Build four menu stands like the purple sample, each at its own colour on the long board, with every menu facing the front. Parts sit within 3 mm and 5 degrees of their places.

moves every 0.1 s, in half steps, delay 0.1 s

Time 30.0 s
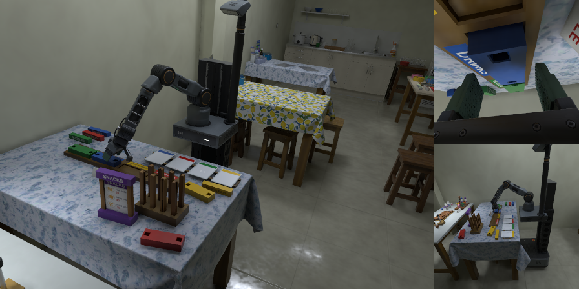C525 R378690609450583524457500410071e439587639

R591490458494504489500
R602494454493504486500
R605498451491504485500
R608498450491506485500
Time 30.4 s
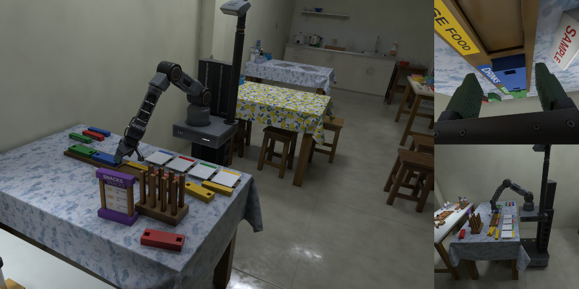C525 R397688600457588521455499411071e447582637

R607500452491506485500
R607500452491504485500
R608500450492504483500
R608500450494504484500
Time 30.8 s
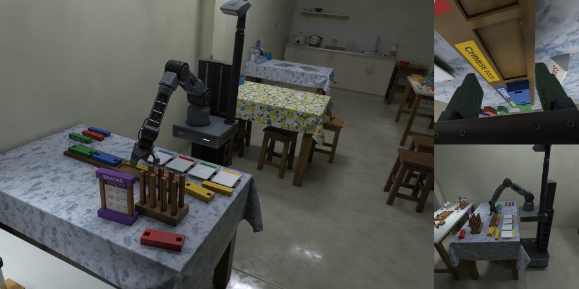C525 R419688590467593516452498412071e457579633

R608500450491504485500
R608500450491504485500
R608500450491506485500
R609502448492506483500
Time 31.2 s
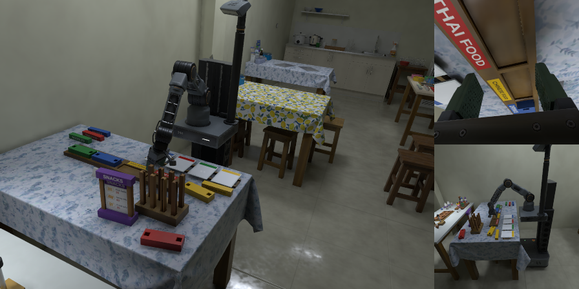C525 R442688580477597512449499414071e467578630

R609502448492504483500
R608502450491504485500
R608502450491504485500
R606500449491504485500
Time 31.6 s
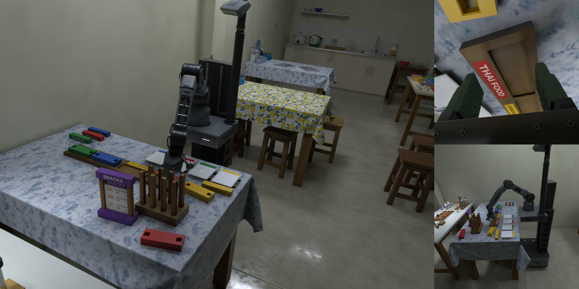C525 R465688570488599506446499416071e476580627

R600500453493504486500
R592502457493504486500
R571502467494504489500
R544500479496502494500
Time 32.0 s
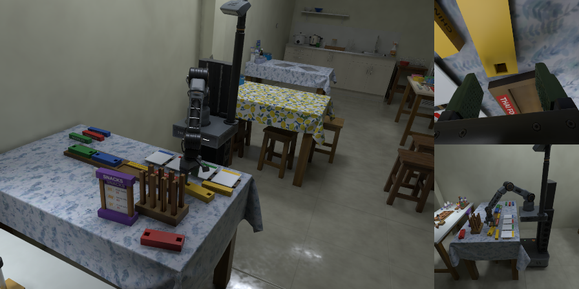C525 R485688560498600502444500417071e484583624

R519500491
hold
hold
hold
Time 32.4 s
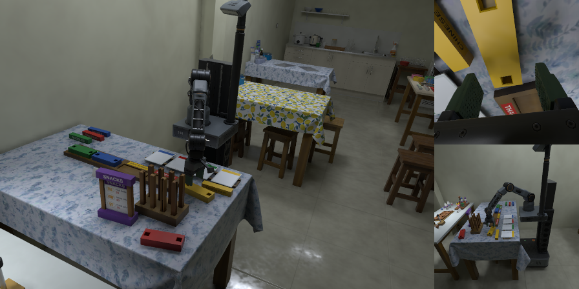C525 R489688558499600501443500418071e487585623

hold
R506516502499500497500
R512534503
R512554503498500499500
